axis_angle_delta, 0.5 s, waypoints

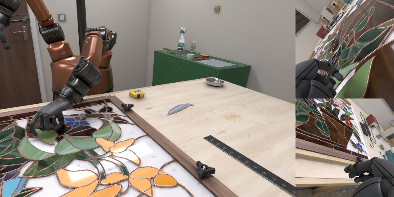R 534 -58 184, 0 0 -100, 100 0 0, 81, tips 13 -10 103, 18 89 104, 3 90 105, -11 90 102. L 740 290 9, 21 -9 -97, -88 41 -23, 33, tips 14 -10 92, 13 -73 95, 5 -38 53, -9 -37 47. Camera 1188 677 351, -91 -18 -38, -22 97 6

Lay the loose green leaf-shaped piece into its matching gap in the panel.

right position: 0.0 0.0 0.0
left position: -0.6 -0.1 0.4; rotation: -0.03 0.05 1.00 11.2; gripper: 3.0; thumb: -0.1 -0.2 0.0; index: 0.0 0.4 -0.2; middle: 0.0 0.1 0.9; ring: 0.0 0.3 0.8
